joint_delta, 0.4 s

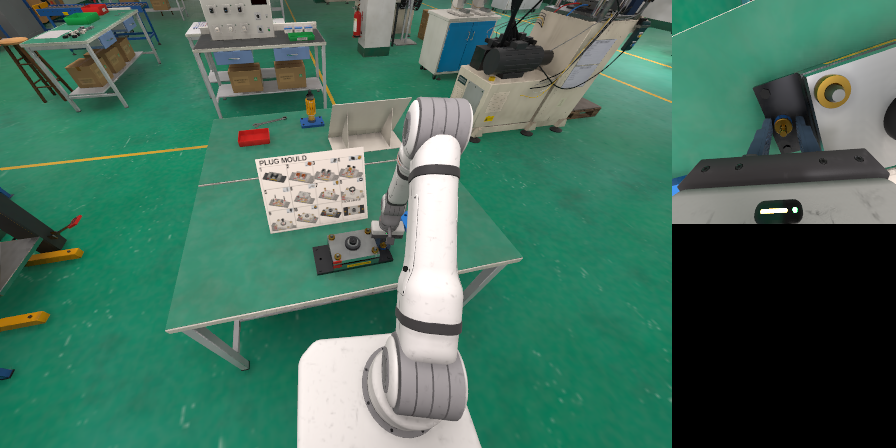R joints 10 47 114 1 19 -5, 530 -82 830, 0 0 -100, 10 99 0, 34. Torso joints 574. Base. Camera 1 144 1601, 64 -5 -76, -8 -100 0

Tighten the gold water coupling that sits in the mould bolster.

R500501498500501499466
